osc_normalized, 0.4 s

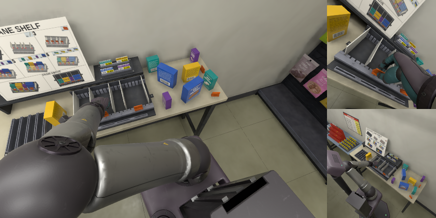R 451 212 59, 6 -1 -100, 98 -18 6, 0, tips 15 39 124, 24 53 126, 6 56 125, -10 43 56, -22 42 51. Base. Camera 1 124 693, 45 -24 -86, -47 -88 0

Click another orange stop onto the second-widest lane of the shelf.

[0.002, -0.006, -0.045, 0.014, -0.015, -0.034, 1.00, 0.000, 0.000, 0.000, 0.000, 0.000, 0.000, 0.000, 0.000, 0.000, 0.000, 0.000, 0.000, 0.000, 0.000, 0.000, 0.000, 0.000, 0.000]
